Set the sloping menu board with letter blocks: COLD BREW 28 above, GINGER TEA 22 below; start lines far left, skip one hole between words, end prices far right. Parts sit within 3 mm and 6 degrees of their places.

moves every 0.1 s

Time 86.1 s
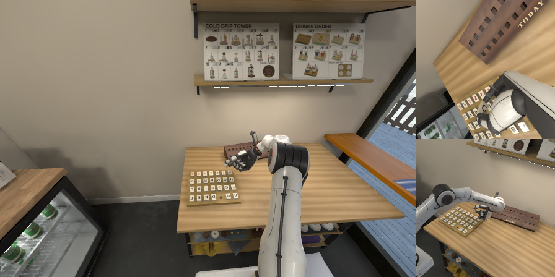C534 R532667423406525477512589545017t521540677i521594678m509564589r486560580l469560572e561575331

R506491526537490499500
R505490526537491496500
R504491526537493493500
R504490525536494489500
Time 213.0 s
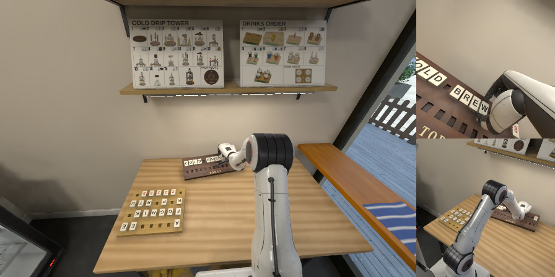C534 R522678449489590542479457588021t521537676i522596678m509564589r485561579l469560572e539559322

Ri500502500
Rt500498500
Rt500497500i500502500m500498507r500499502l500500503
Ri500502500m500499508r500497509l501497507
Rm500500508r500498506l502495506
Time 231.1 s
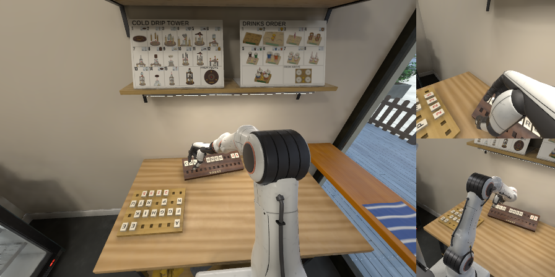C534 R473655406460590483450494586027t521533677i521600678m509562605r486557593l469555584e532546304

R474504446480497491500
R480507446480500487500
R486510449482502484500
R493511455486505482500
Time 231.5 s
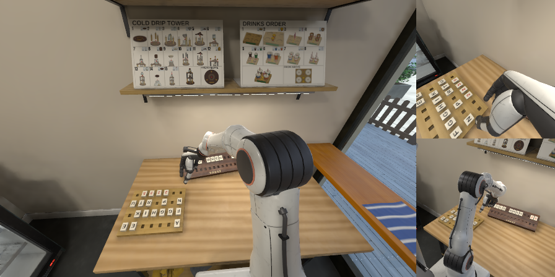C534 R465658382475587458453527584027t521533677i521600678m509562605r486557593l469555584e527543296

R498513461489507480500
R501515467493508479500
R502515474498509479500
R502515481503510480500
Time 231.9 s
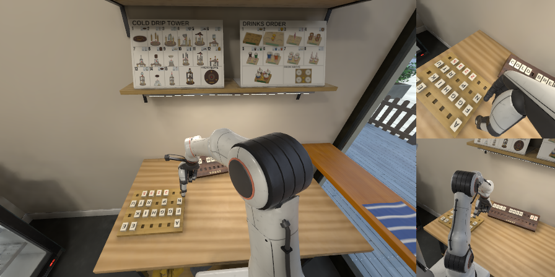C534 R466664367495587451475546585027t521533677i521600678m509562605r486557593l469555584e523541291

R501515487507509482500
R497514492510508484500
R492514495513507487500
R486514497516505491500
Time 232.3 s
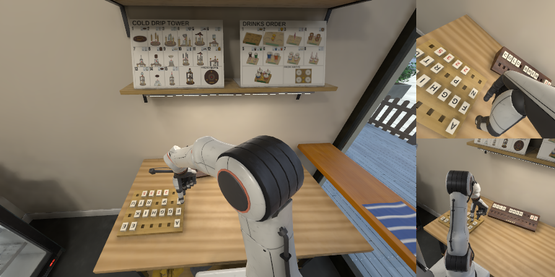C534 R466671364509593464498537593027t521533677i521600678m509562605r486557593l469555584e518541288

R480514496517503495500
R472513494517501499500
R467514490516499502500
R463514485514496505500
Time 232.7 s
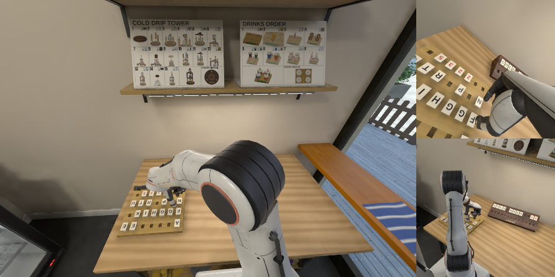C534 R456677364512598484502515599027t521533677i521600678m509562605r486557593l469555584e511542285

R462514481512495507500
R466512480509495508500
R473510482505495507500
R486510489502497504500
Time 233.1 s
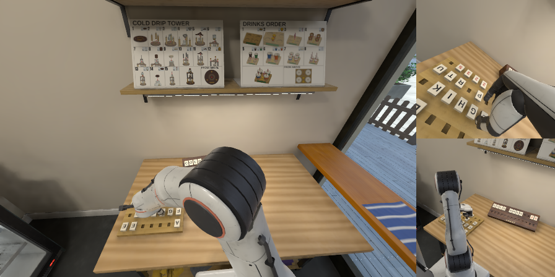C534 R439683356503600501493499600027t521533677i521600678m509562605r486557593l469555584e505544283

R496510496
R500507499
R501503500
hold
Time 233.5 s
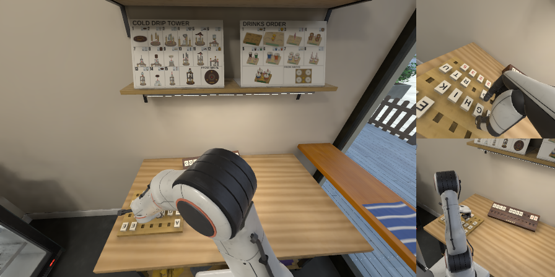C534 R438686355501600502493498600027t521533677i521600678m509562605r486557593l469555584e503545284

hold
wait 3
R502499500
hold
hold
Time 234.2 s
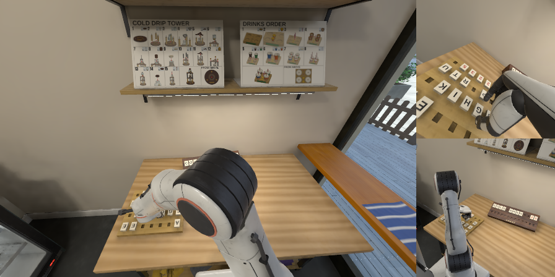C534 R438686356501600502493498600027t521533677i521600678m509562605r486557593l469555584e503545284

hold
R500500498500500501500t500502500i500498500
R499501497t500506499i501494499m500500498r500500498l501501498
R498501497500499501500t500502500i500498500m499500500r499500500l501500500
R498501498t500499500m500500501r500500501
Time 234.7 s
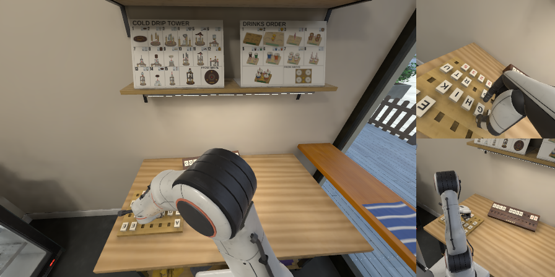C534 R438687355500600502492498600021t521536676i522597678m509562604r486557592l470556583e503545284

R499501499i500502500
R500502499i500501500l500500501
R501506500
R502510500
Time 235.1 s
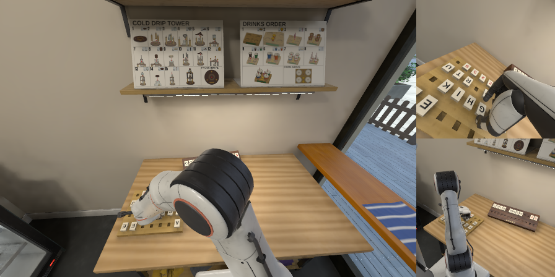C534 R437688355500600502492498600024t521534676i522599678m509561605r486557594l470555585e502546285

R501510500
R501507499
R501503499
hold
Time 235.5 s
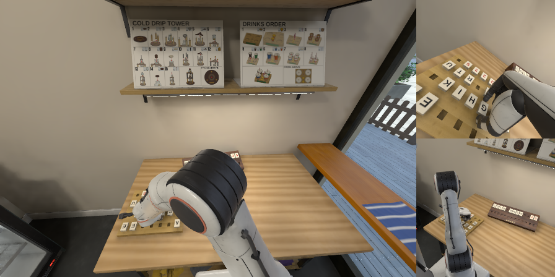C534 R437691355500600501491499600024t521535676i522599678m509561605r486557594l470555585e500547286

hold
Rt501504500i500495500
Rt501510500i500490500
Rt501503500i500495500
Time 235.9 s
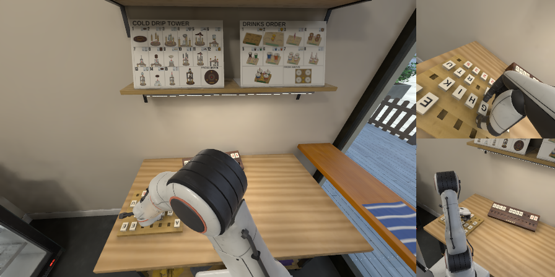C534 R437691355500600501491499600021t521536677i522595678m509561605r486557594l470555585e500547286

Rt501505499i500497499m500500499r500500499l500500499
Rt501508498i501493497m500500496r500500496l501500496
Rt501511498i501490497m500499495l501501496
R501501500m500500495r500500496l501501496
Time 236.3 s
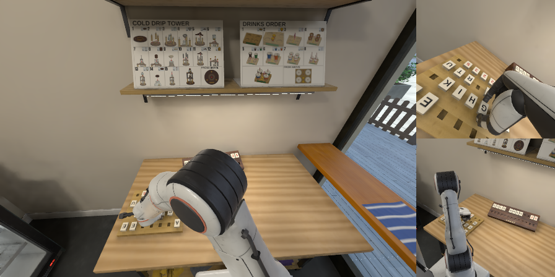C534 R437691355500600501491499600018t521538676i522594677m509562603r486557591l470556582e500547286

R501499500t501511498m500500495r500500496l501501496
R501496500t501511498i501490498m500500495r500500496
R501491499t501512498m500500496r500501496l500501497
R502483502501504500500m500500496r499501496l500501497
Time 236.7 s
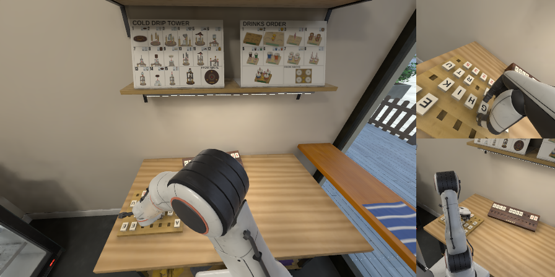C534 R437690355500600501492499600017t521539676i521594678m510561595r486557586l470557577e501546285

R505476506501510500500m500500496r499501496l500501497
R508475513502519501500m500501496r499501496l500501497
R511478520504531502500
R515484525505539503500m500502498r500502498l500501498
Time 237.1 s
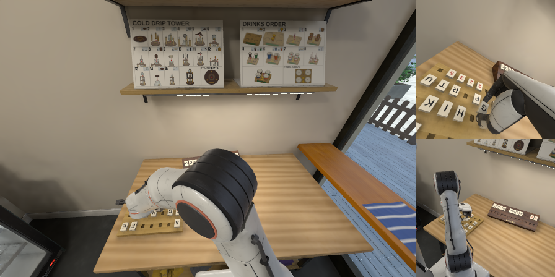C534 R440680361498600505521495598017t521540677i521594678m510562591r486558581l469559573e502545284

R516488528505543504500
R517490530504545505500
R517492530504546505500r500502499
R517493530504545506500
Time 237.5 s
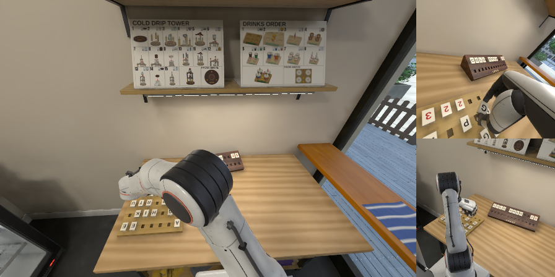C534 R447675374497599514577494563018t521540677i521594678m510564590r486560580l469559572e495552292

R517495530504545508500
R517495531504545509500
R517496531504545510500
R517498530504544512500
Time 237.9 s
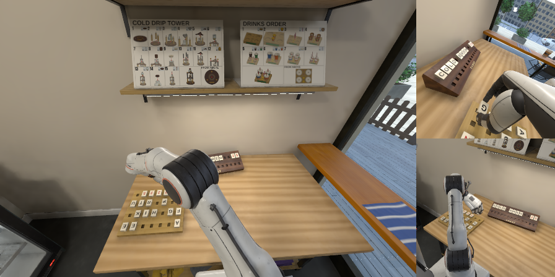C534 R453673386496598522600502508018t521540677i521594678m510564590r486561579l469559572e491562305

R518499531503543513500
R518499531503543514500
R517499531503543516500
R517501531503541517500
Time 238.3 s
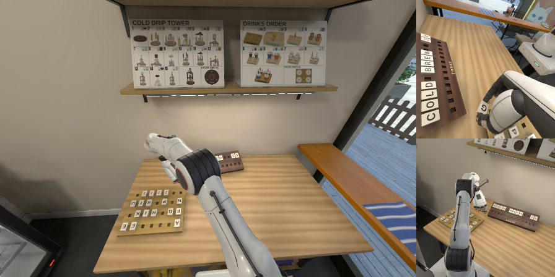C534 R460673401494595531575525438018t521540677i521594678m510564590r486561579l469559572e495572319

R517503531503538517500
R514507529502533516500
R510511525502525514500
R506513519502516509500
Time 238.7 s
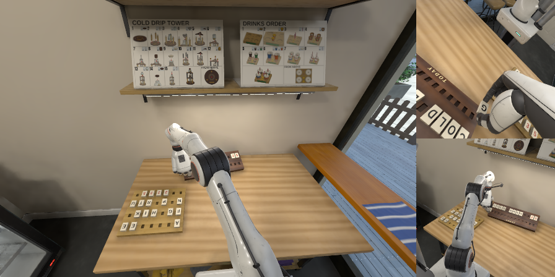C534 R465676413493593537533537413018t521540677i521594678m510564590r486561579l469559572e502578329

R502512511
R501509505501501502500
Rt500511497
R501500499501499501500
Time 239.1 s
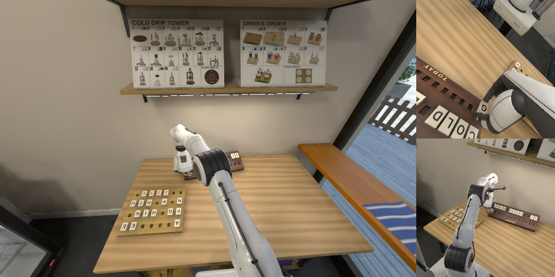C534 R466680417491592538522539411018t521540676i521594678m510564590r486561579l469559572e503581331

hold
hold
hold
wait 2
R501499502
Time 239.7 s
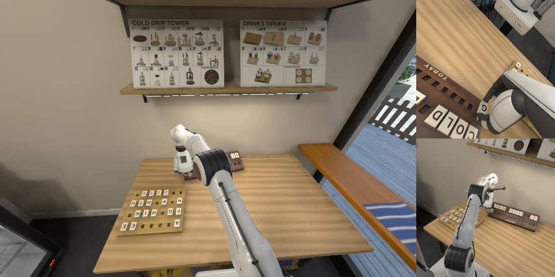C534 R465681417491592539523540411018t521540676i521594678m510564590r486561579l469559572e503580331

R501500505
R501502505
R501503502
R500504502
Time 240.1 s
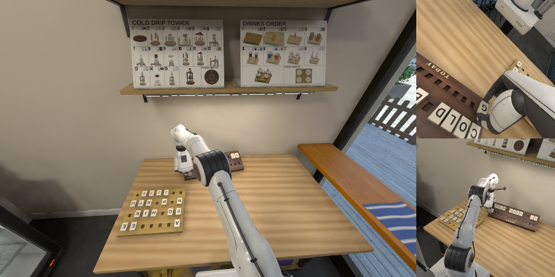C534 R465682419491592539523540411018t521540676i521594678m510564590r486561579l469559572e503583332

R500506502
R500506502
R500503501
hold
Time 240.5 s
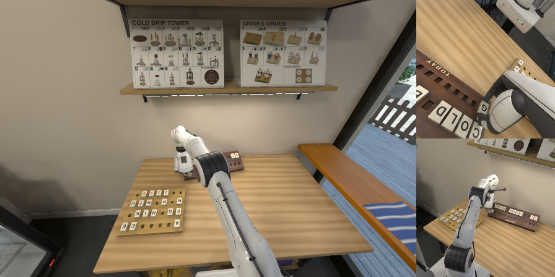C534 R465684421491592539523540411018t521540676i521594678m510564590r486561579l469559572e503586334

hold
hold
Rt500508498i501492498
Rt500503499i500497499
Rt500499500i500501500
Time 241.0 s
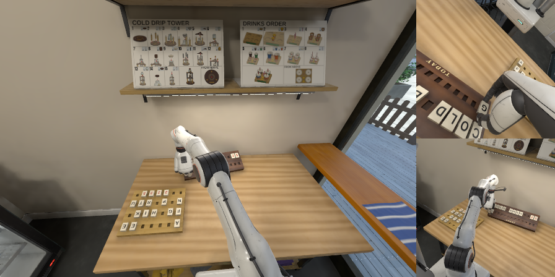C534 R465684420491592539523540411019t520539676i521595678m510564590r486561579l469559572e503586333

Rt500499500i500501500
Rt500498500i500502500
Rt500498500i500502500
Rt500496500i500504500
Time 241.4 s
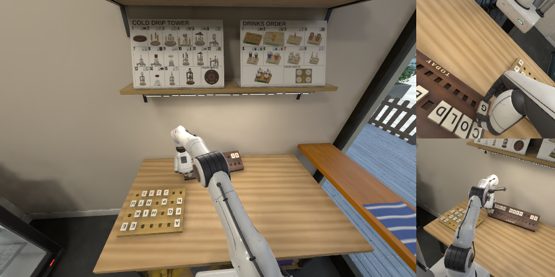C534 R465684420491592539523540411022t520537676i521597678m510564590r486561579l469559572e503586333

Rt500497500i500502500
hold
R501499500
R501498500t500498500
R502494497
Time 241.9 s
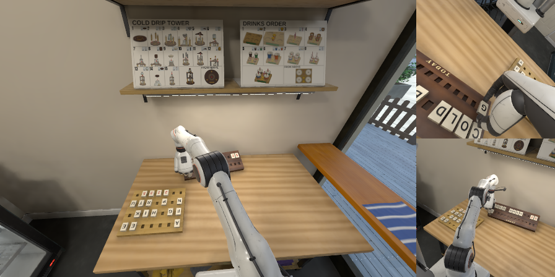C534 R465684420491592539523540411024t520536676i521599678m510564590r486561579l469559572e503586333

R502488493500499499500t501496501
R498481487500494497500
R493478479499486493500m500499505r500499502l500499502
R486481472498476488500i500501500m499499508r500497509l501497508
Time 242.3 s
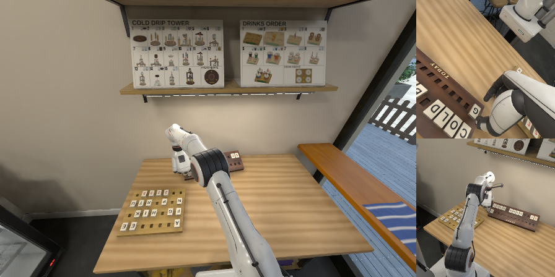C534 R464677415491592538534539414028t521532677i521599678m510563591r486561580l469559573e501579329

R480487468498467485500t500501500m499500508r500498506l501498505
R475492465497461483500m499499509r500496506l502497505
R473494464497458482500m500499507r500497505l501498504
R473496464497457483500m500499505
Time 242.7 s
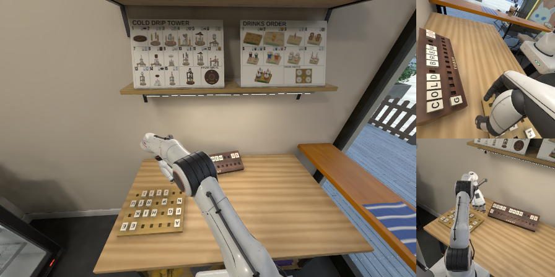C534 R452673399493596529587520454027t521533677i521601678m509561603r486556590l470555581e491574318

R473497464497456484500i500499500m500501503r500500503l500500502
R473497466497457486500m500501502r500501502l500500502
R473499466497457487500l500501502
R474500466497456488500r500501502
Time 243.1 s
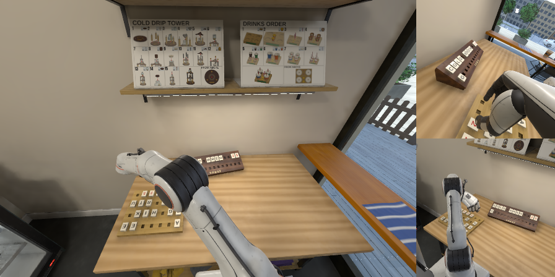C534 R442673386496598521599502510027t521533677i521601678m509562605r486556593l470555584e486566304

R473501465496455489500
R473501466496456491500
R473502467496456493500
R474503467496456494500
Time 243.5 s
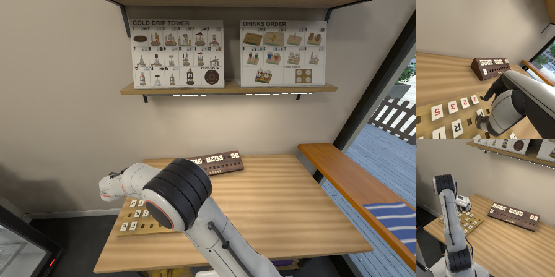C534 R428674369499599512563492577027t521533677i521601678m509562605r486557594l470555584e487557291

R474505467495456495500
R475507469495458497500
R478510472495462498500
R483515478495470499500
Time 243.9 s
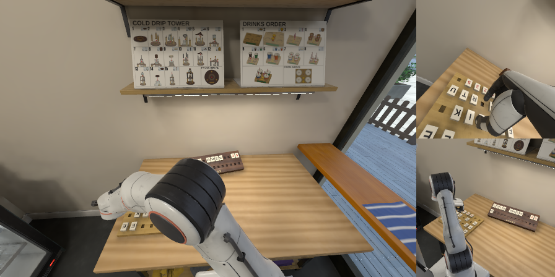C534 R419678357501600505512495599027t521533677i521601678m509562605r486557594l470555584e493551284

R488519484496479501500
R494518491498488502500
R499513498
R501507500
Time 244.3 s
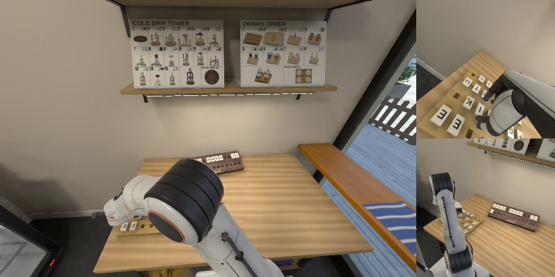C534 R415686353500600502491498600027t521533677i521601678m509562605r486557594l470555584e492551285

R501503500
hold
hold
hold
R500501501499501500500t500502500i500499500
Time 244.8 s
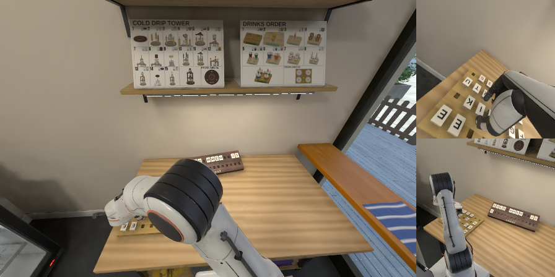C534 R415686353500600502491498600027t521533677i521601678m509562605r486557594l470555584e492551285

R500504502t501506499i501495499m500500499r499500498l501500499
R501508501t500501500i500499500m500500501r499500500l501500500
R501511500t500504499i500496499m500500499r500500499l500500499
R501510499t499497500i499500500m500500501r500500501l500500501
